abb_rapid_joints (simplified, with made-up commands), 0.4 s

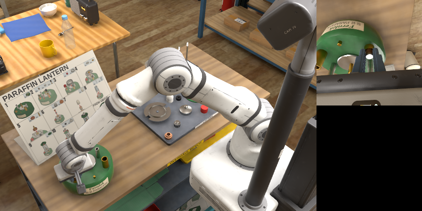R joints -66 44 91 -28 43 95, 375 529 99, 33 -5 -94, 16 99 0, 15. Torso joints 559. Base. Camera -321 721 1074, 56 -45 -69, -63 -78 0
MoveAbsJ [-65.9,44.4,91.3,-28.1,42.7,95.4], v10, fine, tool0;
g_MoveTo 14.8;
Set_torso [558.6];
Set_base [0.0,0.0,0.0];

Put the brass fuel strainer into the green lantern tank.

MoveAbsJ [-65.9,44.6,91.2,-28.2,42.6,95.4], v10, fine, tool0;
g_MoveTo 29.8;
Set_base [0.1,0.0,0.0];
